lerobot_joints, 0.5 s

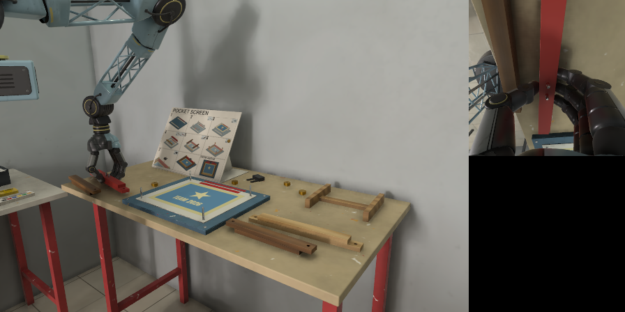R joints -11 78 46 119 78 -46 -62, 367 396 38, 1 -1 -100, 98 21 1, 24, tips 0 -24 174, 30 23 177, 0 23 178, -30 23 178. Torso joints 787. Camera 168 -948 433, 48 84 -25, 86 -50 -2
{"j1.pos": -10.9, "j2.pos": 77.6, "j3.pos": 45.7, "j4.pos": 119.3, "j5.pos": 78.1, "j6.pos": -46.3, "j7.pos": -61.9, "grip.pos": 16, "thumb_x.pos": 0.0, "thumb_y.pos": -24.0, "thumb_z.pos": 174.2, "index_x.pos": 30.3, "index_y.pos": 23.3, "index_z.pos": 177.4, "middle_x.pos": 0.0, "middle_y.pos": 23.0, "middle_z.pos": 177.8, "ring_x.pos": -30.3, "ring_y.pos": 22.8, "ring_z.pos": 177.6, "t1.pos": 786.8}

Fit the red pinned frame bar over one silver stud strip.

{"j1.pos": -3.8, "j2.pos": 67.2, "j3.pos": 52.4, "j4.pos": 125.2, "j5.pos": 89.1, "j6.pos": -47.6, "j7.pos": -70.8, "grip.pos": 6, "thumb_x.pos": 0.0, "thumb_y.pos": 1.3, "thumb_z.pos": 162.8, "index_x.pos": 30.3, "index_y.pos": 7.7, "index_z.pos": 172.3, "middle_x.pos": 0.0, "middle_y.pos": 7.3, "middle_z.pos": 172.7, "ring_x.pos": -30.3, "ring_y.pos": 7.2, "ring_z.pos": 172.5, "t1.pos": 788.6}
